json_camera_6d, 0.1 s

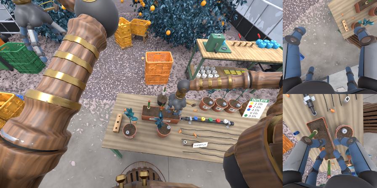R 251 125 881, -1 61 79, -94 26 -21, 44, tips 0 -31 179, 32 0 179, 0 32 179, -32 0 179. L -463 -250 579, 0 61 79, 99 -10 8, 195, tips 0 110 179, 110 0 179, 0 -110 179, -110 0 179. Base. Camera 1061, 0 -61 -79
{"right": {"position": [0.251, 0.125, 0.881], "rotation": [0.330, 0.749, -0.574, -0.944, 0.257, -0.207], "gripper": 0.044, "thumb": [0.000, -0.031, 0.179], "index": [0.032, 0.000, 0.179], "middle": [0.000, 0.032, 0.179], "ring": [-0.032, 0.000, 0.179]}, "left": {"position": [-0.463, -0.250, 0.579], "rotation": [-0.128, -0.784, 0.608, 0.992, -0.101, 0.078], "gripper": 0.195, "thumb": [0.000, 0.110, 0.179], "index": [0.110, 0.000, 0.179], "middle": [0.000, -0.110, 0.179], "ring": [-0.110, 0.000, 0.179]}, "base": [0.000, 0.000, 0.000]}

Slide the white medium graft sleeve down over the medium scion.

{"right": {"position": [0.275, 0.173, 0.885], "rotation": [0.355, 0.740, -0.571, -0.935, 0.281, -0.217], "gripper": 0.044, "thumb": [0.000, -0.031, 0.179], "index": [0.032, 0.000, 0.179], "middle": [0.000, 0.032, 0.179], "ring": [-0.032, 0.000, 0.179]}, "left": {"position": [-0.465, -0.250, 0.580], "rotation": [-0.128, -0.784, 0.607, 0.992, -0.102, 0.077], "gripper": 0.195, "thumb": [0.000, 0.110, 0.179], "index": [0.110, 0.000, 0.179], "middle": [0.000, -0.110, 0.179], "ring": [-0.110, 0.000, 0.179]}, "base": [0.000, 0.000, 0.000]}
